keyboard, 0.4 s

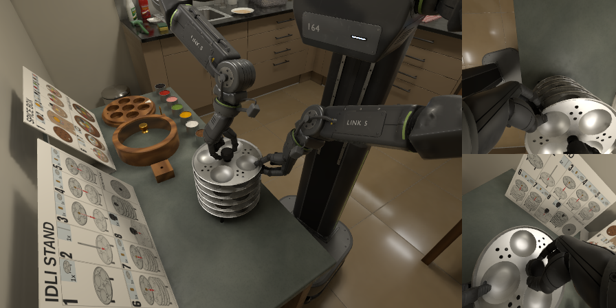R -22 445 504, 31 94 11, -88 33 -35, 19, tips 12 18 104, 12 61 105, 5 38 53, -9 35 47, -18 35 43. L 62 475 484, -88 37 30, -37 -93 6, 0, tips 13 -32 103, 20 -42 103, 5 -43 104, -8 -32 49, -18 -35 43. Base. Camera 632, -2 67 75, 100 2 0

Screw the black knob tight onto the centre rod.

R> r1 e2 x15
